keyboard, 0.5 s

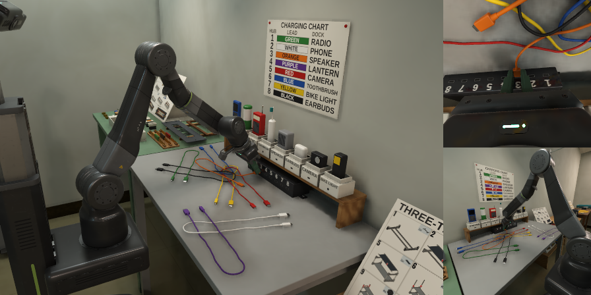R 142 574 1266, 44 87 23, -47 1 88, 15. Base. Camera 610, 0 36 93, 100 -1 0

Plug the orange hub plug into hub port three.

> d8 r1 w5 x15
